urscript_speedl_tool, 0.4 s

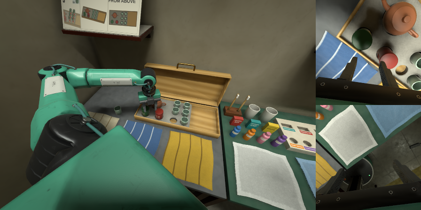R 534 323 51, 0 100 0, 73 0 -68, 110. L -45 518 470, 0 100 -1, 97 1 24, 51. Base. Head 43 46. Camera 629, 0 72 70, 100 0 0

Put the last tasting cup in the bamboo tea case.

speedl(in_tool([0.000, 0.000, 0.000, 0.00, 0.00, 0.00]), a=5) # right
rq_move(0) # right
speedl(in_tool([0.093, -0.168, 0.004, 0.00, -0.01, -0.20]), a=5) # left
rq_move(137) # left
set_base([0.000, 0.000, 0.000])
set_head([0.00, 0.00])
